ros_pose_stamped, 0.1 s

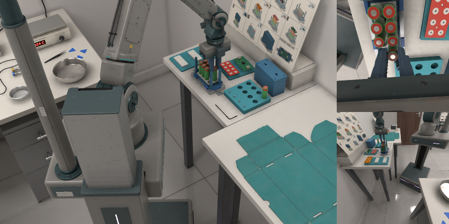R 418 -320 893, 0 0 -100, 51 -86 0, 17. Base. Camera -835 -232 1899, 71 6 -70, 2 -100 -6
pose: {position: {x: 0.4177, y: -0.3198, z: 0.8926}, orientation: {x: 0.965, y: 0.264, z: -0.002, w: 0.002}}
gripper: {position: 0.0170}
base: {forward: 0.0000, left: 0.0000, turn_left: 0.000}

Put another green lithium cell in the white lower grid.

pose: {position: {x: 0.4177, y: -0.3198, z: 0.8871}, orientation: {x: 0.965, y: 0.263, z: -0.002, w: 0.002}}
gripper: {position: 0.0000}
